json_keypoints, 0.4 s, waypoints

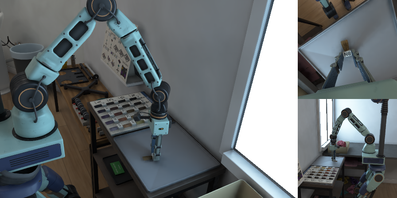R 448 -142 33, -1 0 -100, 29 96 0, 31. Base. Camera -31 -864 760, 45 75 -48, 87 -49 5
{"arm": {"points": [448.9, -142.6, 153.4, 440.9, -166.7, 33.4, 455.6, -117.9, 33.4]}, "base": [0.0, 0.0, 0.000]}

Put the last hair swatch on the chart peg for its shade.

{"arm": {"points": [461.3, -119.0, 184.0, 458.2, -128.8, 64.0, 464.1, -108.2, 64.1]}, "base": [-0.1, -0.5, 0.000]}
